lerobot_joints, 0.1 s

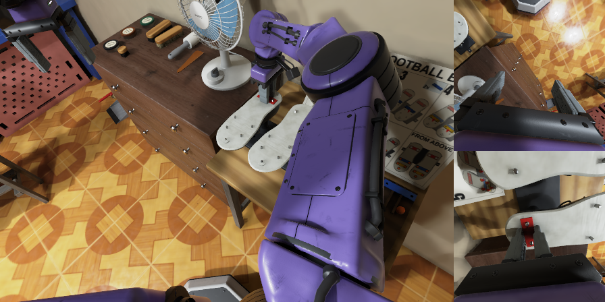R joints 100 33 50 52 -37 -82 -10, 645 -351 162, 0 0 -100, -69 72 0, 21. L joints 140 -3 23 61 17 -97 51, 588 100 417, 0 0 -100, 0 100 0, 94. Torso joints 811. Base. Camera 111 -238 681, 56 5 -83, -10 -99 -13
{"right_j1.pos": 100.3, "right_j2.pos": 32.7, "right_j3.pos": 49.8, "right_j4.pos": 51.7, "right_j5.pos": -36.7, "right_j6.pos": -82.2, "right_j7.pos": -9.6, "right_grip.pos": 22, "left_j1.pos": 140.5, "left_j2.pos": -3.2, "left_j3.pos": 22.7, "left_j4.pos": 61.4, "left_j5.pos": 17.3, "left_j6.pos": -96.7, "left_j7.pos": 51.1, "left_grip.pos": 100, "t1.pos": 810.6, "forward.pos": 0.0, "left.pos": 0.0, "turn_left.pos": 0.0}

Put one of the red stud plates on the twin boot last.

{"right_j1.pos": 100.3, "right_j2.pos": 32.6, "right_j3.pos": 49.9, "right_j4.pos": 51.6, "right_j5.pos": -36.6, "right_j6.pos": -82.2, "right_j7.pos": -9.6, "right_grip.pos": 38, "left_j1.pos": 140.4, "left_j2.pos": -3.3, "left_j3.pos": 22.7, "left_j4.pos": 61.4, "left_j5.pos": 17.3, "left_j6.pos": -96.7, "left_j7.pos": 51.1, "left_grip.pos": 100, "t1.pos": 810.5, "forward.pos": 0.0, "left.pos": 0.0, "turn_left.pos": 0.0}
